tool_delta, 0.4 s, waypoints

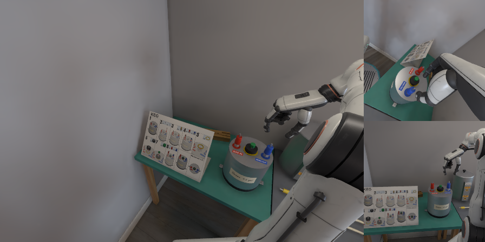R 407 413 459, -2 100 -1, -89 -1 46, 34, tips 21 28 176, 22 105 178, 9 61 105, -14 57 94, -30 55 85. Base. Camera 787, 0 61 79, 100 0 0

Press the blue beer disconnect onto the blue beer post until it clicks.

done
